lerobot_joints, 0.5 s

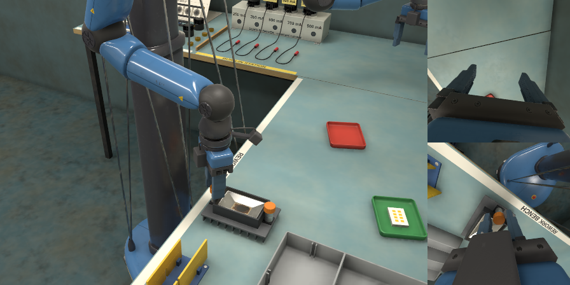R joints 3 -33 115 0 -83 125, 225 -223 68, -1 0 -100, -79 61 0, 34. L joints 42 23 83 1 -103 -148, 457 548 204, 4 2 -100, 96 -28 4, 94. Torso joints 831. Base. Camera 634 -848 712, -45 69 -57, 83 55 0
{"right_j1.pos": 2.6, "right_j2.pos": -32.5, "right_j3.pos": 115.1, "right_j4.pos": -0.2, "right_j5.pos": -82.9, "right_j6.pos": 125.2, "right_grip.pos": 36, "left_j1.pos": 41.7, "left_j2.pos": 22.9, "left_j3.pos": 83.0, "left_j4.pos": 0.7, "left_j5.pos": -103.1, "left_j6.pos": -147.8, "left_grip.pos": 100, "t1.pos": 831.0, "forward.pos": 0.0, "left.pos": 0.0, "turn_left.pos": 0.0}

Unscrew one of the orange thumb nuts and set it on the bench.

{"right_j1.pos": 2.2, "right_j2.pos": -32.7, "right_j3.pos": 115.1, "right_j4.pos": -0.3, "right_j5.pos": -82.6, "right_j6.pos": 166.4, "right_grip.pos": 0, "left_j1.pos": 41.7, "left_j2.pos": 22.9, "left_j3.pos": 83.0, "left_j4.pos": 0.7, "left_j5.pos": -103.1, "left_j6.pos": -147.8, "left_grip.pos": 100, "t1.pos": 831.0, "forward.pos": -0.1, "left.pos": 0.1, "turn_left.pos": 0.0}
